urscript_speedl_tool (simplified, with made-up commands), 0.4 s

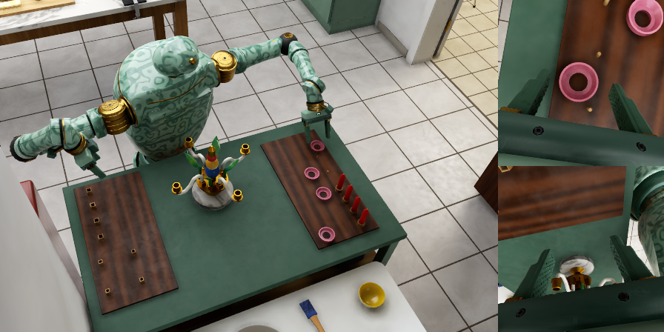R -439 1268 1002, 31 94 14, -40 0 92, 70. L 343 1448 1321, 18 87 -47, -94 0 -35, 74. Base. Camera 1509, 3 78 63, 100 -4 0

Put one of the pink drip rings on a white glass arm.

right: speedl(in_tool([0.000, 0.000, 0.000, 0.00, 0.00, 0.00]), a=5)
right: rq_move(92)
left: speedl(in_tool([-0.030, -0.001, 0.071, 0.00, 0.00, 0.00]), a=5)
left: rq_move(83)
set_base([0.000, 0.000, 0.000])
